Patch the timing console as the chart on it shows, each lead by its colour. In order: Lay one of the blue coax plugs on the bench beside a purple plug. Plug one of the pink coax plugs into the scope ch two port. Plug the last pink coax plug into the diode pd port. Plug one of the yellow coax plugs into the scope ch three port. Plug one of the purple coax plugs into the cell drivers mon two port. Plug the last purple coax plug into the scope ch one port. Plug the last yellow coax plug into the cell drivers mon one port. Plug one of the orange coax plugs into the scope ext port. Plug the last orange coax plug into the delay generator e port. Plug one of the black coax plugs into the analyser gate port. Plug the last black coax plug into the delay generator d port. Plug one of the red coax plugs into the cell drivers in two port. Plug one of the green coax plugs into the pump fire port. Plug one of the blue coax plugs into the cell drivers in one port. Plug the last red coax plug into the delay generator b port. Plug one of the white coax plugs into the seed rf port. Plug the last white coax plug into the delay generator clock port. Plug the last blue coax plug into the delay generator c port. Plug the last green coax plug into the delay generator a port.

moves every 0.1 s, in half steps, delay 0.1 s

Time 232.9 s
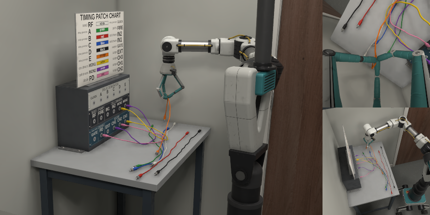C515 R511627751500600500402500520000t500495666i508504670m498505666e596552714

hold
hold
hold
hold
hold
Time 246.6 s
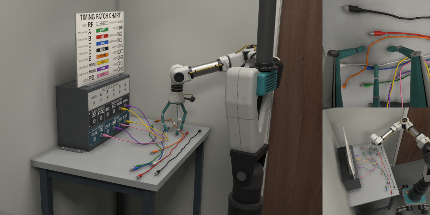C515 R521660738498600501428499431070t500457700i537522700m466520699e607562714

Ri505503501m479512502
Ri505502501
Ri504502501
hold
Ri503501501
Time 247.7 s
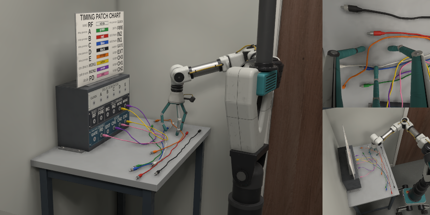C515 R521660738498600501428499431074t500457700i538523699m462521699e607562714

Ri501500501
R501516498i501499501m483511502
R501500498500502494500
R500484500498504493500i500499501
R497466500498506493500
R496450502498508496500i498499500m492504501
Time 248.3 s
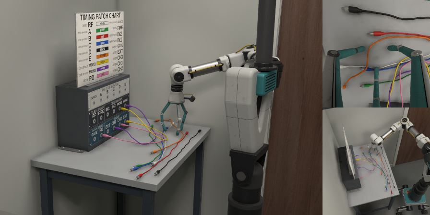C515 R521659738499600500427500431081t500457700i539522700m454527701e607562714

R497434500500512497500i498500499m510494500
R499430502500514500500m516490499
R497430503500516500500m514491498
R496438505500514500500
R499458502e494486500
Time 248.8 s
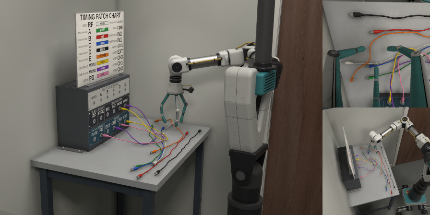C515 R520647739501600500422500438074t500457700i536521699m461523700e607559714

Re496490502
Rm501500500
hold
hold
R464500538509492489500t500502496i499499496m501499497
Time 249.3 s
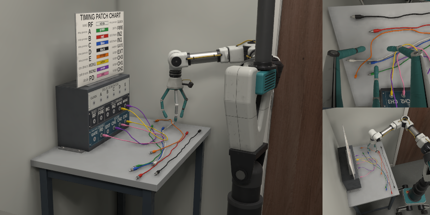C515 R520643740501600499419500441072t500457700i536521699m463522700e607557714

R427504577517484480500t500507481i494496481m506496482
R396508611524478473500t500512469i490494469m510494469e308494492
R389510615525478471500t500511475i491495475m509495474e301500472
R397504612527478475500t500511488i492496488m508496487
R409500601526480480500t500510498i492495498m508495497
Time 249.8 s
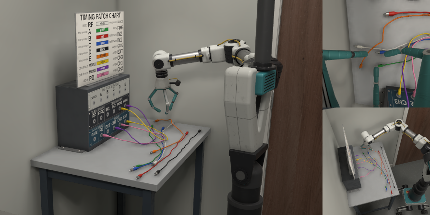C515 R507644756513599510427516434045t500470670i525514670m475514670e582556713

R440502569520486486500t500505500i495497500m505497500
Rt500505500i496497500m504497500
Rt500503499i498499499m502499499
Rt500505497i494497497m506497497
Rt500501499i498499499m502499499
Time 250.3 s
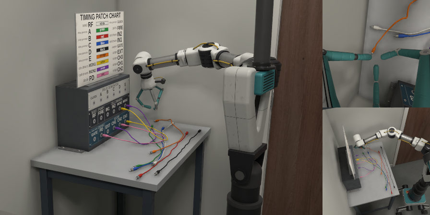C515 R495645771522595522435531430025t500482667i517509668m483510667e558560706

Rt500499501i500500501m500500501
Ri502501502
R503500497
R506520502
R511544509502500501500
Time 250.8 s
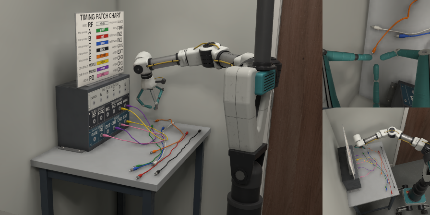C515 R495645771521595523435531430023t500482667i515509668m485509667e558560706

R514562515503502503500
R517568517
R518566516502502504500
R517564514502500504500e495536496
R515552510
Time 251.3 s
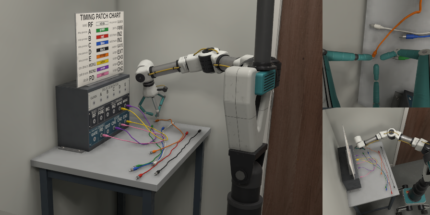C515 R498657775520595524434531431023t500482667i515509668m485509667e558566706

R512540508
R506526500499504504500
R504518493493508508500
R502508486487510512500
R501502480483512514500
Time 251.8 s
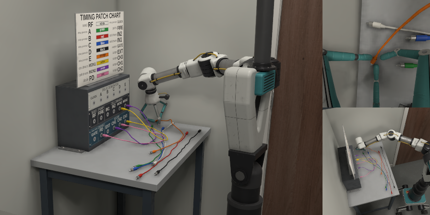C515 R499666776518596523432529432023t500482667i515509668m485509667e558570706

R501500477481514515500
R501500474483514517500
R500500476483514517500
R500498476483514517500
R498498477484514515500
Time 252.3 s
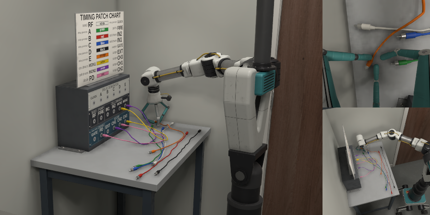C515 R498667772509599509424513436023t500482667i515509668m485509667e562571708

R499498480487512515500
R502498486
hold
R502496494499500502500
hold
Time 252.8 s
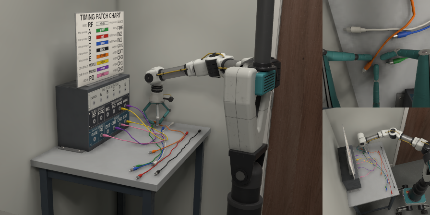C515 R498668768500600500419500442023t500482667i515509668m485509667e566571709

hold
hold
hold
hold
hold
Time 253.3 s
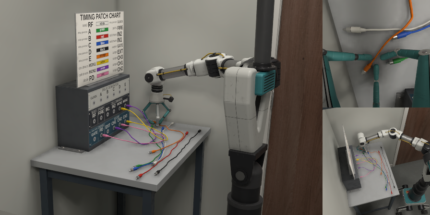C515 R498668768500600500419500441023t500482667i515509668m485509667e566571709

hold
hold
hold
hold
hold
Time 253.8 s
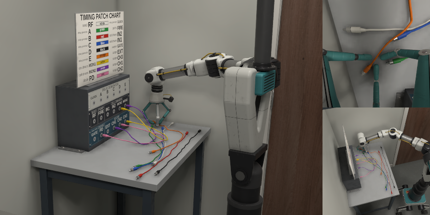C515 R498668768500600500419500441023t500482667i515509668m485509667e566571709

hold
R500494500500502500500
R497492503500506500500
R494492510502510501500
R491494516502512501500
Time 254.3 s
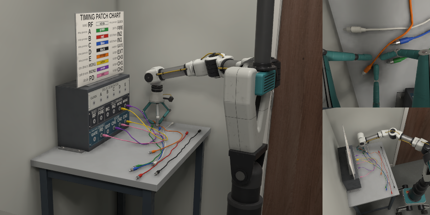C515 R497667769500600500418500442023t500482667i515509668m485509667e565571709

R491496519502512501500
R494498516502512501500
R495500509504510501500
R499500504
R500498500
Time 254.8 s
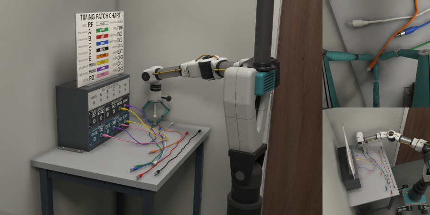C515 R495668773499600501414500450023t500482667i515509668m485509667e558574706

R503498497502502501500
R501496496
hold
hold
hold
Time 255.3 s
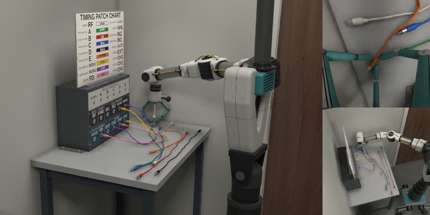C515 R495668774499600502413500451023t500482667i515509668m485509667e557574706

hold
R504494493
R505494491
R506494490
hold
hold
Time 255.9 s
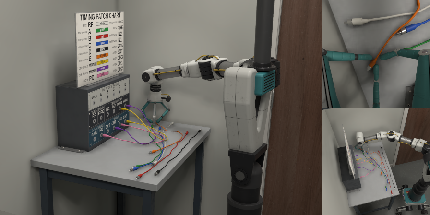C515 R495668774499600502413500451023t500482667i515509668m485509667e559574706

hold
hold
R502492494
R501490496
R497490500500502500500
R496494502498504499500
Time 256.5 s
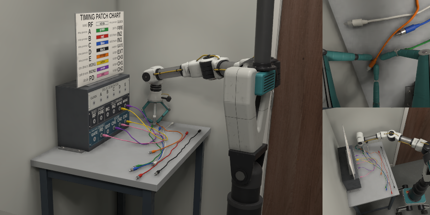C515 R495667774499600502413500451023t500482667i515509668m485509667e559573706

R497498500
R500502497
hold
hold
hold
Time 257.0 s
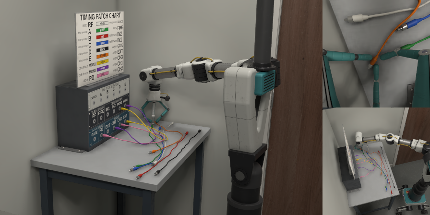C515 R494668775499600501412500453023t500482667i515509668m485509667e550576701

hold
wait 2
Rt500505500i496497500m504498500
hold
Rt500505500i495498500m504498500
Rt500499500i495498500m500499500
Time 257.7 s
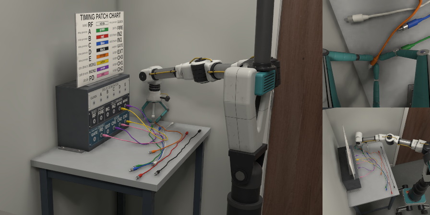C515 R494668776499600501412500452016t500486667i512507668m487508667e549576701

Rt500501499i498499499m501498499
Rt500505497i497497497m505496497
Rt500509496i494496495m509495495
Ri493495495
Rt500508496i494495497m506494497
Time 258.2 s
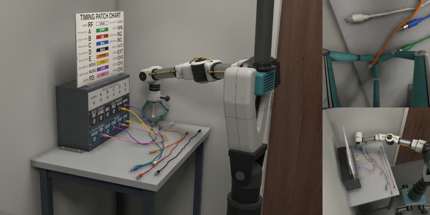C515 R494668776499600501412500453009t500487667i508506666m491507666e550576701

Rt500508496
hold
hold
hold
Rt500506497i497495498m502495497
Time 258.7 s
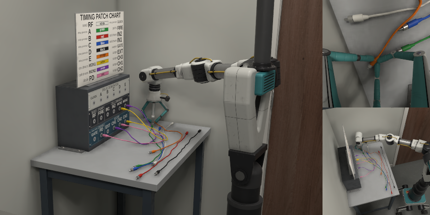C515 R494668776499600501412500453007t500487667i506506666m494507666e550576701

Rt500502499i499498499m501498499
Rt500499500i501500500m499500500
Rt500499500i501501500m499501500
Rt500498500i502501500m498501500
Rt500498500i502501500m497501500
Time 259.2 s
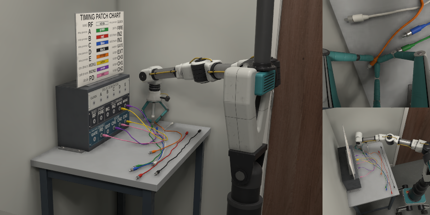C515 R494668776499600501412500453010t500486667i507506666m493507666e550576701

Rt500495499i506503500m494503500
Rt500497500i507502501m494502501
Rt500499500
Rt500501501i503500501m497500501
hold
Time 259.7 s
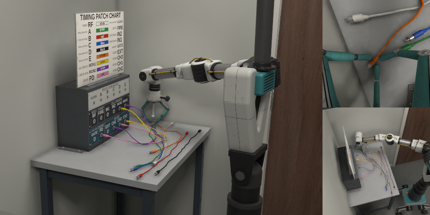C515 R494668776499600501412500453022t500481667i514509667m486510667e550576701

R505494488m499499500
hold
R508494488
R508496488
hold
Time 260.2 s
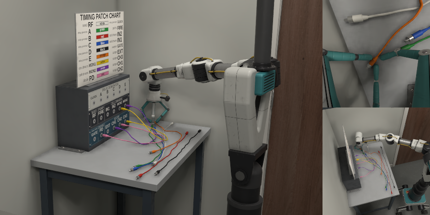C515 R494668775499600501412500453023t500482667i515509667m484509667e551576702

hold
hold
hold
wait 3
R505494488
hold
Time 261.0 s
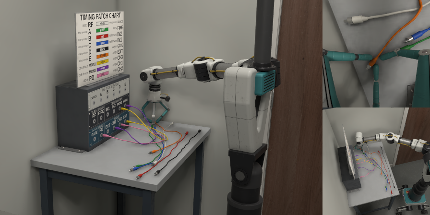C515 R494668775499600501412500453023t500482667i515509667m484509667e553575703

R505494491
hold
hold
R502496494500506500500
R503496497500510500500e455512469
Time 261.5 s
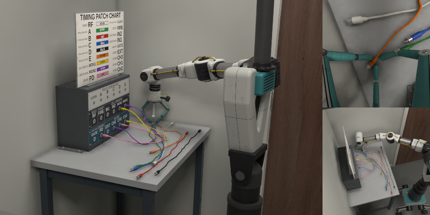C515 R494668775499600501412500453023t500482667i515509667m484509667e554575704

R503496497500510500500
hold
hold
hold
hold
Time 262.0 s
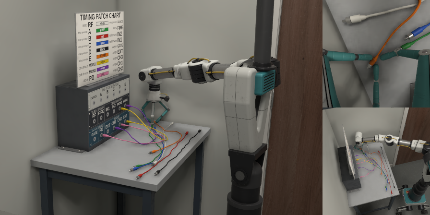C515 R494668776499600501410500457023t500482667i515509667m484509667e547577699

hold
hold
hold
hold
Rt500502500i499499500m502499500
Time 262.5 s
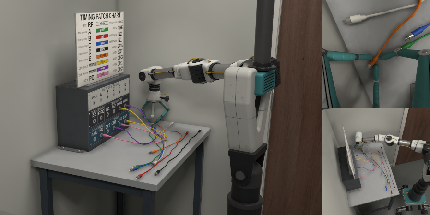C515 R494668776499600501410500457023t500482667i515509667m484509667e547577699

Rt500505500i496498500m504498500
Rt500505500m504498500
Rt500505500i496498500m504498500
Rt500499500i496497500m499500500
Rt500502499i499499499m502498499
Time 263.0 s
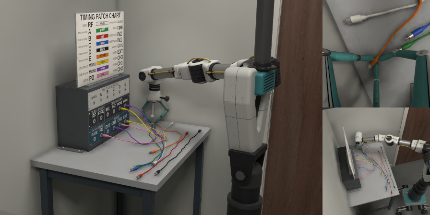C515 R494668776499600501410500457014t500487668i511507667m488507668e547577699

Rt500506497i495496497m506496497
Rt500509495i493496495m510494495
Rt500508496i492495496m509495496
Rt500500503i500500503m500500503
Rt500501504i499499504m502499504
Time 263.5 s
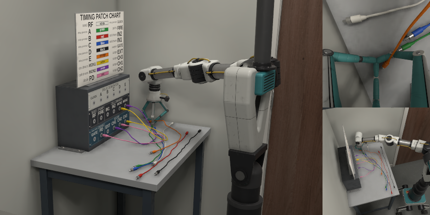C515 R494668776499600501410500457000t500494664i505503664m495503664e547577699

Rt500502502i498499502m503499502
Rt500505500i496498500m504498500
Rt500506500i495497500m505497499
R504492493502502501500t500497500i502501500m497501499
R503484497506506502500t500490499i507504499m493504498
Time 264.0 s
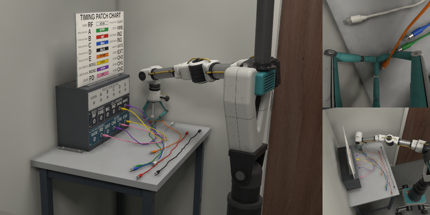C515 R494667776499600501410500457000t500495669i505503669m495503670e547576699

R509482489507510504500t500486498i512507498m488507498
R517478483505514504500t500484499i515508499m486508499
R520478480500516503500t500484502i515509502m485509502
R509478484497516500500t500484517i515509517m485509517
R505478488496516499500t500484531i515509531m485509531
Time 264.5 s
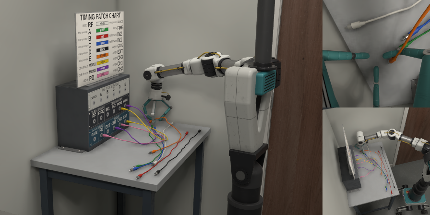C515 R495664775498600504406499465044t500471670i524514670m476514669e561570707

R506476490496516499500t500488525i511506525m489506525
R511478488496518499500t500492513i509506515m494503513
R511490491494518498500t500490505i509505507m498501503
R511488491497518497500t500493503i510505505
R509484489498516499500t500497501i510505503
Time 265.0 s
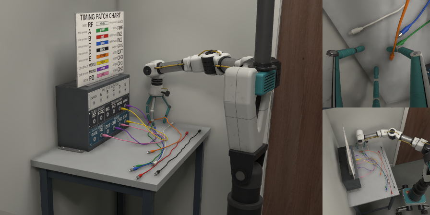C515 R497660774499600501403499477078t500453701i537522700m460523699e561568708

R509482489500514500500t500502499
R507484492500510500500i500500499
Ri497498498
Ri496498497
hold
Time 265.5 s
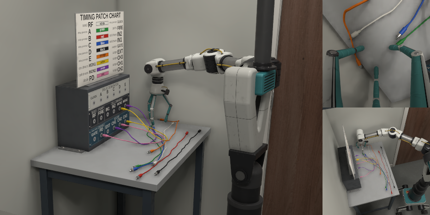C515 R498658773500600500401500485080t500454700i542524701m460523699e563567709

Ri499499499
hold
hold
hold
hold
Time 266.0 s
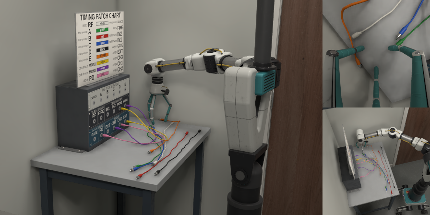C515 R498658773500600500401500485079t500454700i540523699m460523699e563566708

hold
hold
hold
hold
hold
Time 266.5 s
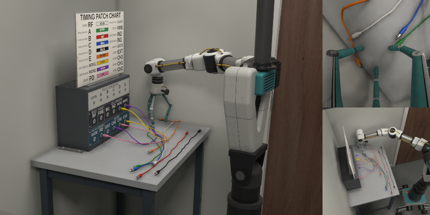C515 R498658773500600500401500485079t500454700i540523699m460523699e563566708

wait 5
R501496496
R500496497
hold
hold
hold
R504474495t500504499i497499500m503498500
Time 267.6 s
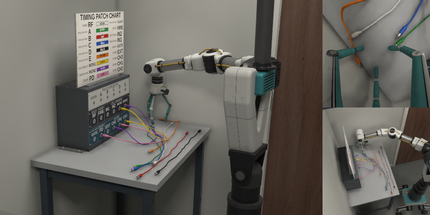C515 R497658774500600500401500485079t500454700i540523699m460523699e562567708

R502450494t500509485i492496487m508495486e498478499
R505422491t500512475i490494477m510494476e506464505
R509408484500496500500t500512472i490494471m510495471e520456507
R519400466500488500500t500511483i492495481m508496482e552448516
R530400444500478500500t500511493i492495492m508495492e581446523
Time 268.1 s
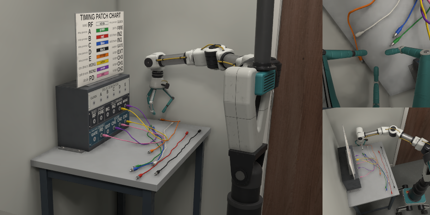C515 R498648773500600500401500484050t500468674i527516676m473516675e566561709

R543408418500466500500t500507499e607452524
R545420399498456499500t500505500i496498500m504497500e607462517
R536442388498446499500t500503500i496498500m504498500
R522466387498440499500t500503499i497498499m503499499
R504490389498436499500t500501500i498499500m501499500
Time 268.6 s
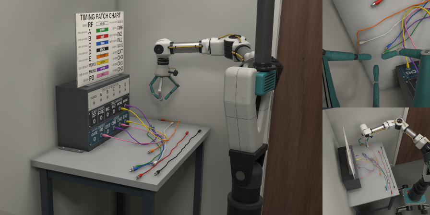C515 R505630757500600501408500461028t500481668i518510668m482510667e587551713

R493504393498434499500t500502499i498499499m502499499
R487514393498432499500t500505498i495497498m505497498e513502501
R486518395497432500500t500500501i500500501m500500501
R486518395497432500500t500498501i501501501
R486516395497432500500
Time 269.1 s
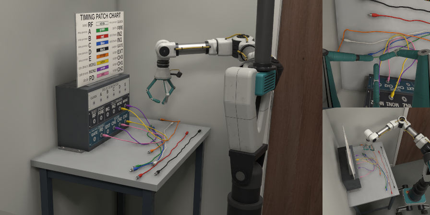C515 R504631735500600501437501422018t500485666i513508666m487508666e594550714

R486516395500430500500t500499500
R486518395500430500500
R486518395500430500500e484504500
R486518395498432499500e477500499
R484516396500432500500e473498498
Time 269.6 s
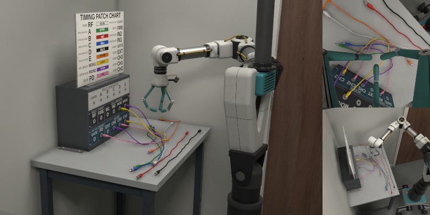C515 R501635714500600501482501402023t500482667i515509667m484509668e592552714

R486518397500432500500e473500498
R486518397500432500500
R486518397497432500500
R486520397497432500500
R485522399500432500500
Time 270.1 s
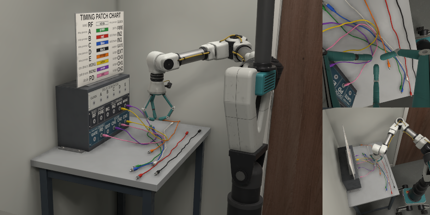C515 R497639693500600501532501405023t500482667i515509667m484509668e585551713

R486530400500432500500
R485538399500432500500e447512491
R483548401499432502500e442514487
R486552406499436502500
R493538432500456500500
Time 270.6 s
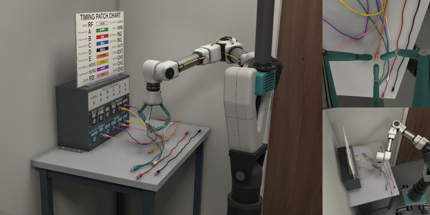C515 R494646672500600500573500432023t500482667i515509667m484509668e574553711

R497520463500476500500
hold
hold
hold
hold
